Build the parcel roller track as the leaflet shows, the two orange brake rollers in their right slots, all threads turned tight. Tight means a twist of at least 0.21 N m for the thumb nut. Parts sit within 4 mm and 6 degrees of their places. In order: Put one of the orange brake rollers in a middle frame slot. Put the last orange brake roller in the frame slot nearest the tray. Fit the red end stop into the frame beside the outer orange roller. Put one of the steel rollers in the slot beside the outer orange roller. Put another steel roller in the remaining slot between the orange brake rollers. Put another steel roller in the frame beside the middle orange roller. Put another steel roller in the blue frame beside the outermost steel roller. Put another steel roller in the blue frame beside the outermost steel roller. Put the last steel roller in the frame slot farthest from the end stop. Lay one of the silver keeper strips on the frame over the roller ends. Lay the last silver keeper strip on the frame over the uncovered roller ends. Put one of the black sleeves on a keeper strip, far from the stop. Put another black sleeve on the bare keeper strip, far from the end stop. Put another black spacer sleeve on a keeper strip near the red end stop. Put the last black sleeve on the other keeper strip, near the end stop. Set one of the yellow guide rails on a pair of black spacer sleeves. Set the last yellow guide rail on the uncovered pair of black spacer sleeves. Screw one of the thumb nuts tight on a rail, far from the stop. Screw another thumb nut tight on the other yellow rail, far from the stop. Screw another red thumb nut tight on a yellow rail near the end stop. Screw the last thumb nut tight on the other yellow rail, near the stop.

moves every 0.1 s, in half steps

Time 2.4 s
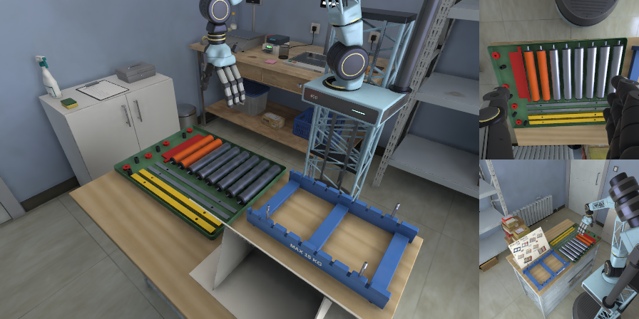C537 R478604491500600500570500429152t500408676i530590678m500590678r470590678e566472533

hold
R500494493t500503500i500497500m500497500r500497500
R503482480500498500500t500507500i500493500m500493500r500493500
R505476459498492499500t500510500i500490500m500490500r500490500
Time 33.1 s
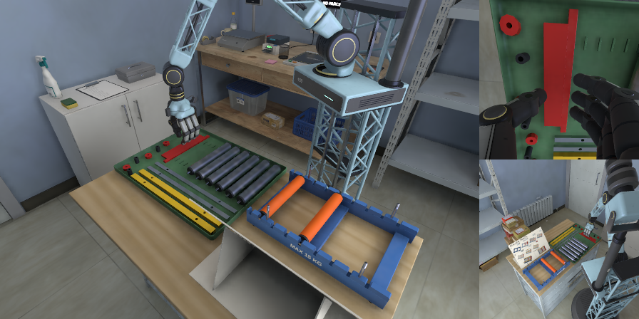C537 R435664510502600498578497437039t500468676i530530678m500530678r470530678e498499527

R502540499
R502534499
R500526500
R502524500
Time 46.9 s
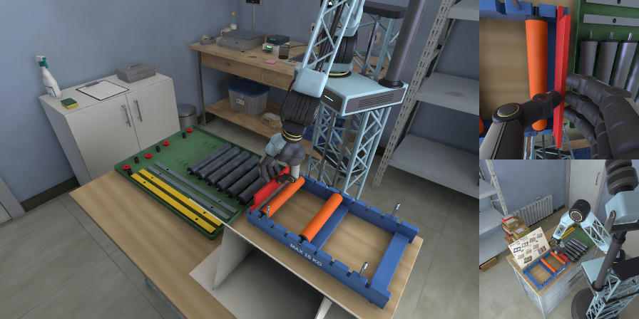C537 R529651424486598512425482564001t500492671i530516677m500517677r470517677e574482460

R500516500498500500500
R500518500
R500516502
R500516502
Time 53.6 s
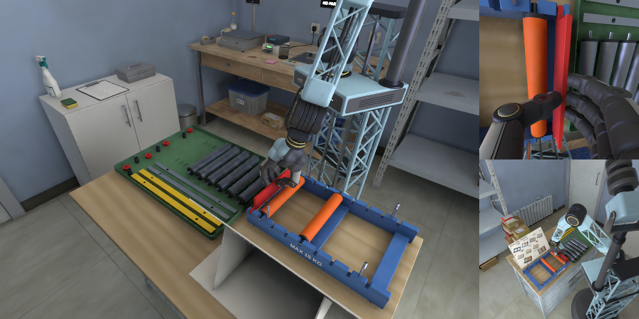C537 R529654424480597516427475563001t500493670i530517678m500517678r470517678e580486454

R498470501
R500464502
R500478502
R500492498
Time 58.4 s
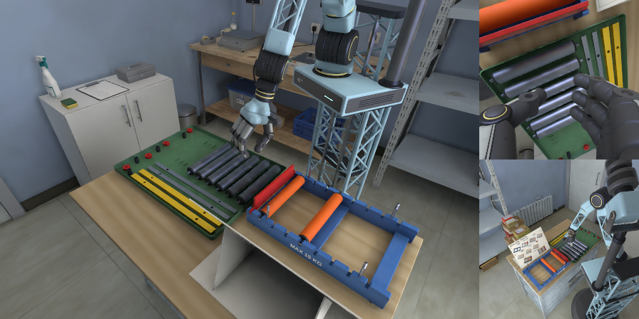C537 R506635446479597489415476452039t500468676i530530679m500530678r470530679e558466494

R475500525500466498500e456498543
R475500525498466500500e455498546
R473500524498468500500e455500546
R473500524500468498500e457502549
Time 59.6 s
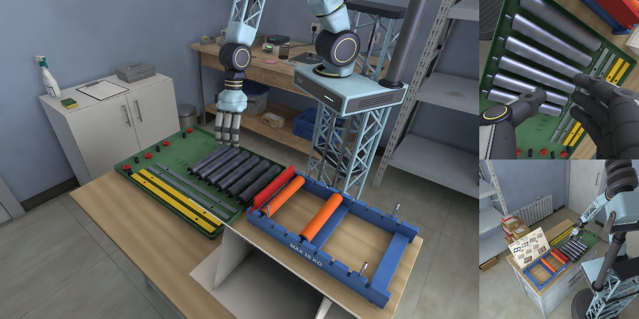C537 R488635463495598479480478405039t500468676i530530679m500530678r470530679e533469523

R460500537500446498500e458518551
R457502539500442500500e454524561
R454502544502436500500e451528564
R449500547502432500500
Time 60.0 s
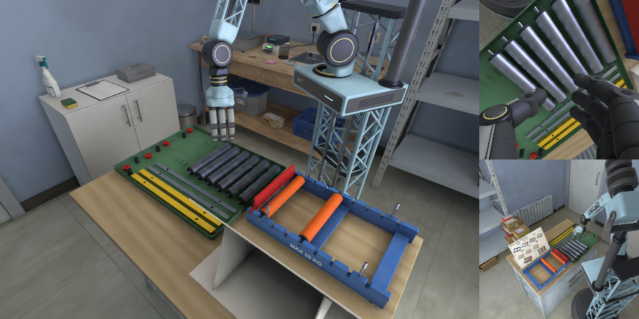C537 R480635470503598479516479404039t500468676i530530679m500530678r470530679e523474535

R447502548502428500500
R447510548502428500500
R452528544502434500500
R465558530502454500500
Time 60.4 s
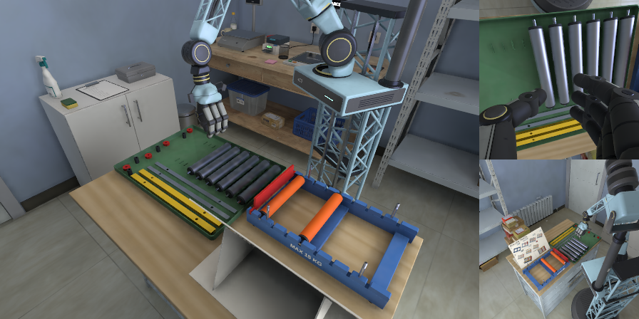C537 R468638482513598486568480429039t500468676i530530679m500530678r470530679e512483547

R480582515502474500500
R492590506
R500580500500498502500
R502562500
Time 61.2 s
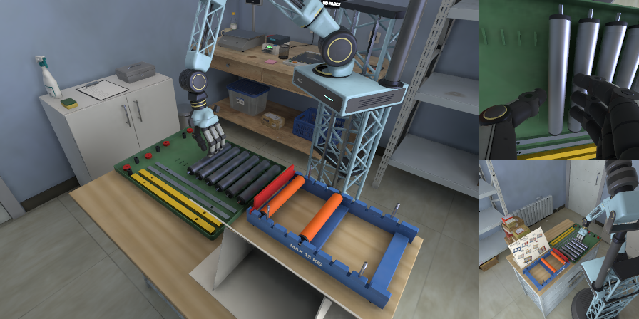C537 R465662484515598488576481438039t500468676i530530679m500530678r470530679e497499545

hold
hold
hold
R500500498
R500500498
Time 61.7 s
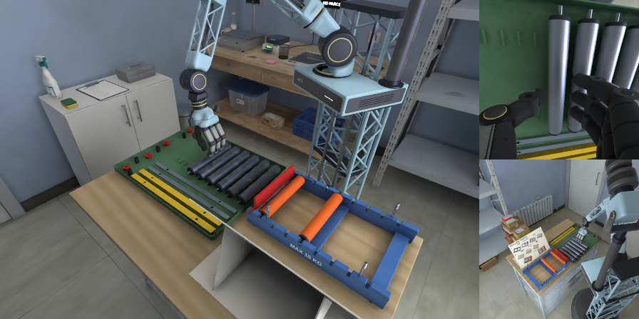C537 R465661484514598488576481438039t500468676i530530679m500530678r470530679e497499545

hold
hold
R497514503500500498500
R497528505
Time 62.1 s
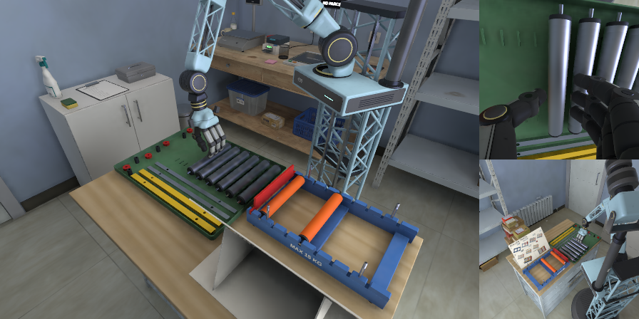C537 R465663484515598488576480438039t500468676i530530679m500530678r470530679e496500545

R497536505
R498532501
R500528500
R500522500
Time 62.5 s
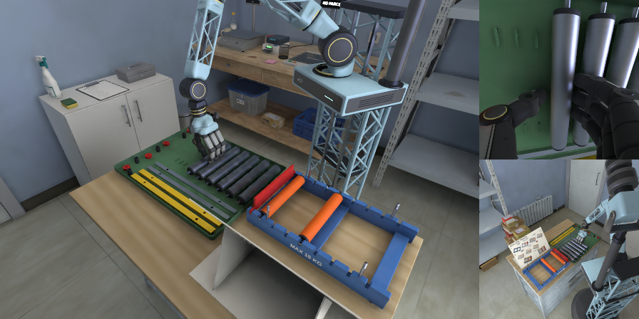C537 R465670485516598488576480438039t500468676i530530679m500530678r470531679e492505544

R500514502
hold
R500502500502500500500
Rt500503500i500499500
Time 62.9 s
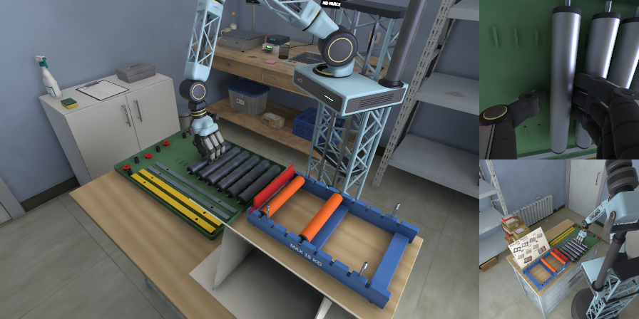C537 R465671485516598488576480438039t500468676i530530678m500530678r470530678e492506543

Rt500506500r500499500
hold
Rt500506500
Rt500506500
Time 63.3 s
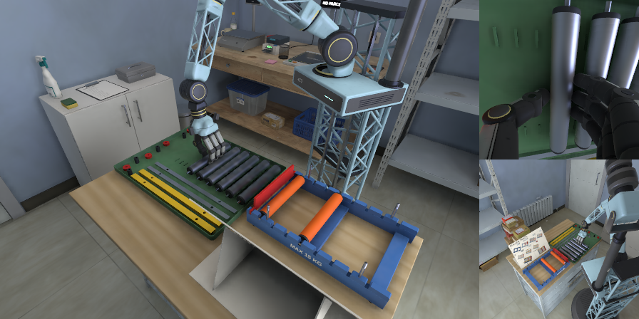C537 R465671485516598488576480438033t500474676i530530678m500530678r470530678e492506543

Rt500506498i500496499m500496499r500496499
Rt500515493i500490497m500490497r500490497
Rt500525488i500484495m500484495r500484495
Rt500526488i500484495
Ri500484496m500484496r500484496
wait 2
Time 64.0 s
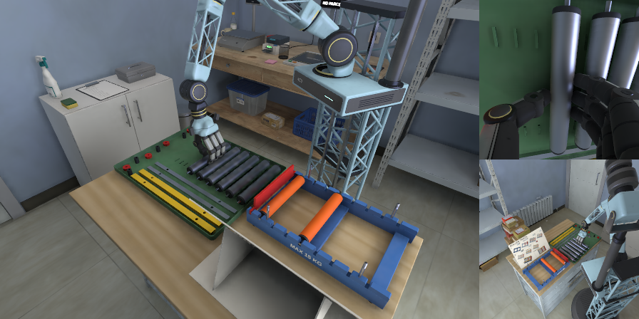C537 R465671485516598488576481438029t500476675i530529678m500529678r470529678e492506543

R500482502
R500458502
R500430500
R502408499
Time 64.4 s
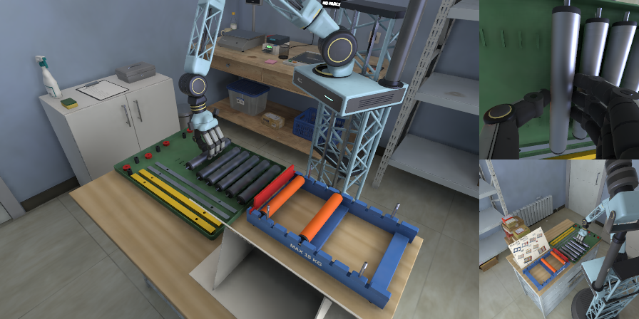C537 R465663485515598488576481438029t500476675i530528678m500528678r470529678e496500545

R503392495
R511384488502500500500
R535396466505500505500
R562422441510500509500
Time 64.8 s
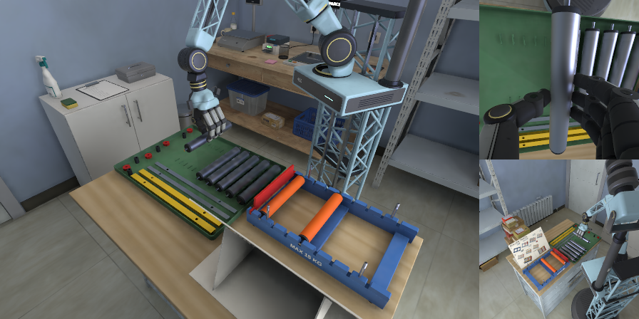C537 R466642483514598489576483437029t500476675i530528678m500528678r470529678e510484545

R584456420514500512500e557452430
R592484412515500514500e530478437
R595498411515500514500e513494439
R594498412515498514500e503504439
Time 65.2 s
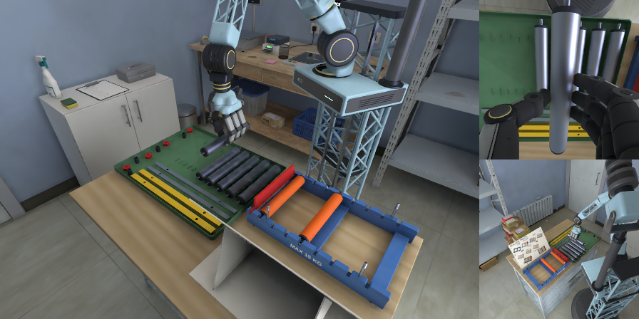C537 R487635464503600501577499436029t500476675i530528678m500528678r470529678e518477531

R587498419514498512500e495512447
R573498430512500511500e493514445
R568498437510500511500e507510432
R568498437510500511500e522504421
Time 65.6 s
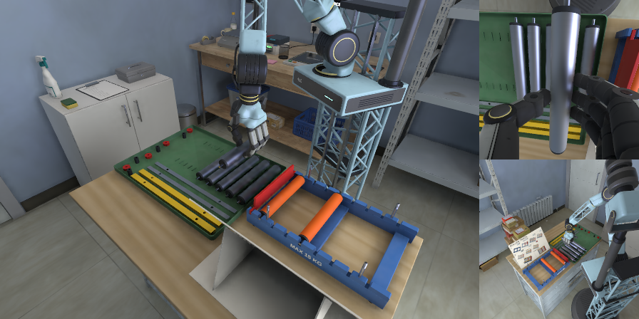C537 R504635448493599510577512437029t500476675i530528678m500528678r470529678e519479517

R570496435512500511500e527506416
R568496435512500511500
R570498435512500511500
R575500432512500511500
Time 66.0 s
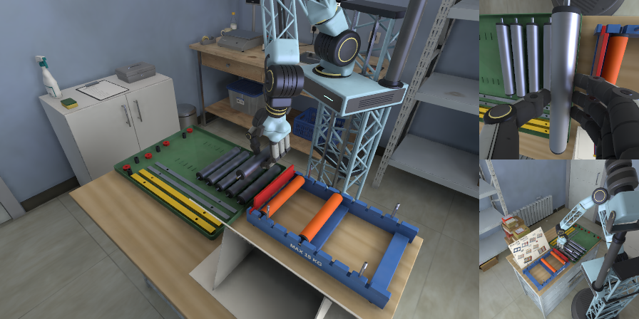C537 R519635434485597519575524439029t500476675i530528678m500529678r470529678e525481498

R575498430512500511500
R575498430512500511500
R576504428512500511500e532538405
R574520428511500513500e530552398
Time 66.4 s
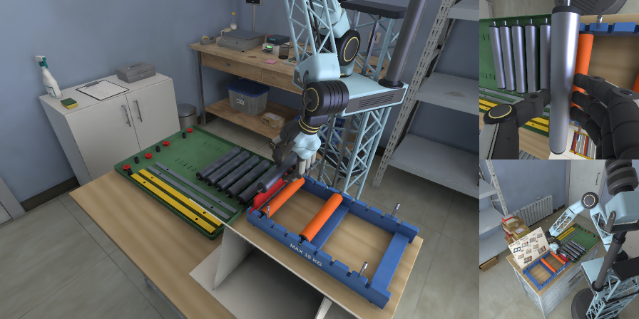C537 R535635419476593528572536441029t500476675i530528678m500529678r470529678e532488478

R565538438512500511500
R545560460507498506500
R523568481501498502500
R505560497500500502500
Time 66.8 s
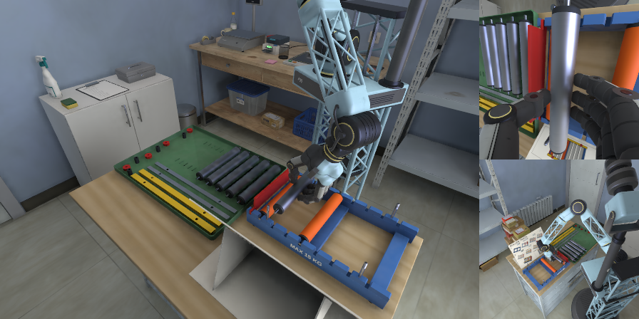C537 R545647410471590534570544444029t500476675i530528678m500529678r470529678e536500460

R500540500
R500518500
hold
hold
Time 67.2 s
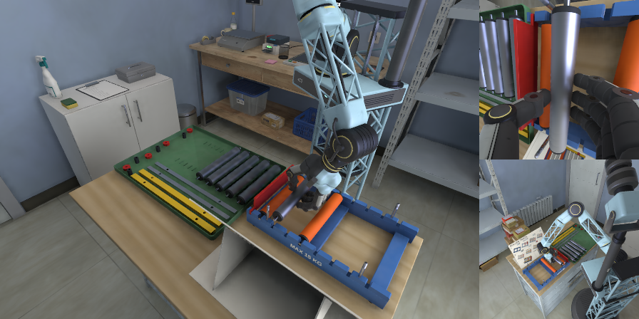C537 R545653409471590533570544444029t500476675i530528678m500529678r470529678e536504457

hold
R499502506501500502500
R498506510505500503500
R499512506
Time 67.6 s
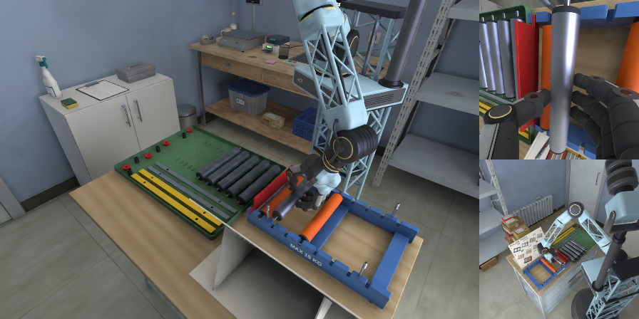C537 R545654411470589535569546444029t500476675i530528678m500529678r470529678e536505456

R498518501
R498518500500500502500
R499518498
R502518500495500503500
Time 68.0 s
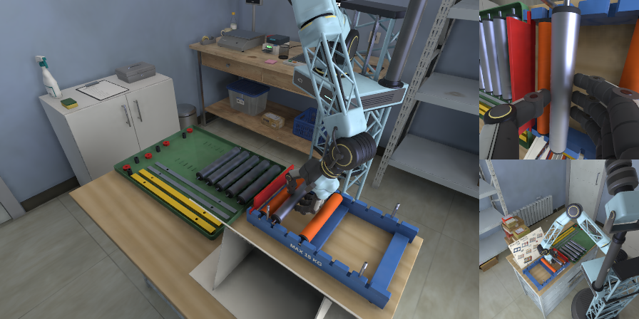C537 R544658410469588535569547444029t500476675i530529678m500529678r470529678e536508453

R503518503493500504500e506506493
R503518505494500507500e506508491
R501520502495500505500t500524490i500484495m500484495r500484495
R501512502
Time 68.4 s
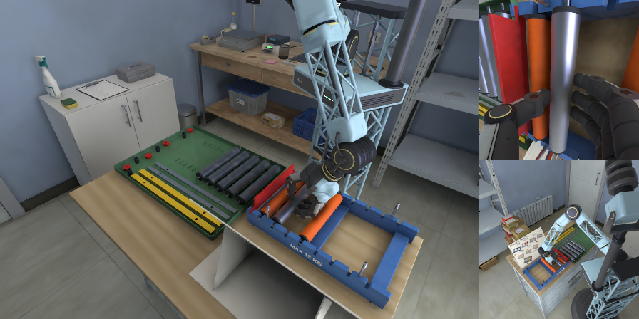C537 R545663411465588531567547442029t500476675i530528678m500529678r470529678e537509451

hold
hold
R500498500
R500500500t500519493i500488497m500488497r500488497
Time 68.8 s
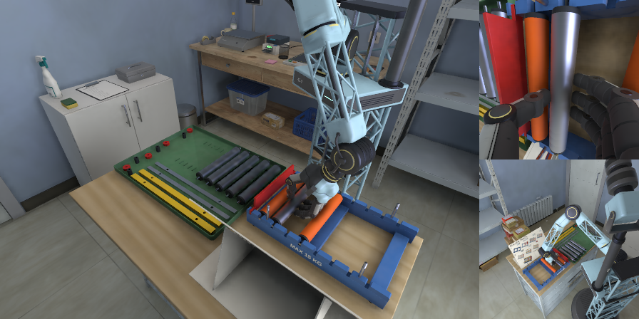C537 R545664411465589531567547442029t500476675i530528678m500528678r470529678e537510451

Rt500506498i500496499m500496499r500496499
Rt500499500i500501500m500501500r500501500
hold
Rt500499500i500501500m500501500r500501500
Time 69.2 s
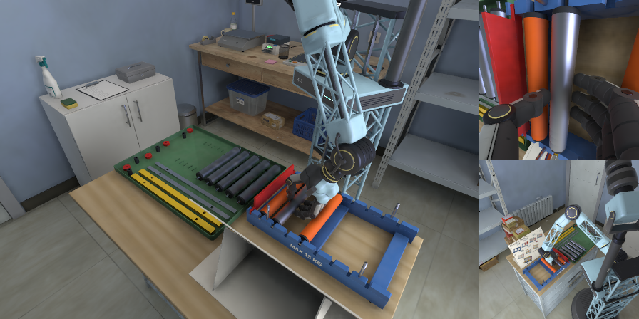C537 R545664411465589531567546442032t500475675i530530678m500530678r470530678e537510451

Rt500499500
Ri500501500m500501500r500501500
R500498502t500497500i500503500m500503500r500503500
R500492500t500496500
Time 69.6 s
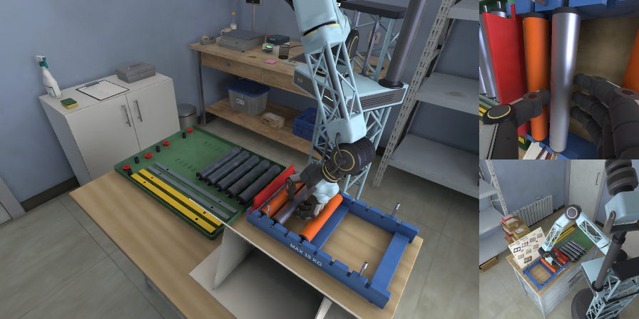C537 R545664411465589531567547442034t500474675i530532678m500532678r470532678e537509451

R508478494i500501500m500501500r500501500
R515458489t500497500m500499500r500499500
R516434487t500496500i500498500m500498500r500498500
R511414490i500497500m500498500r500498500
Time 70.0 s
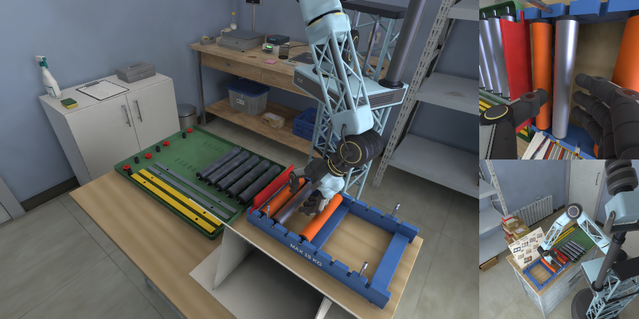C537 R547655409465589531567546442039t500470675i530533678m500532678r470532678e540504454

R489400510497500497500m500498500r500498500e500430564
R465402532493500494500e485420591
R440434557491500487500e487422600
R426472572489500485500e506426592
